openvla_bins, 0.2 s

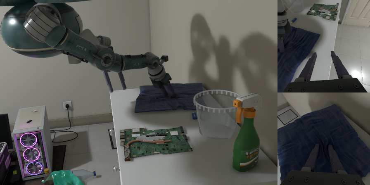R 138 9 1432, 40 59 70, 78 19 -60, 32. L -91 -19 1397, 31 91 -27, -91 20 -37, 50. Camera 1512, -6 -93 -37

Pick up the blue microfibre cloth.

127 128 128 129 128 128 78 128 128 128 128 128 128 158
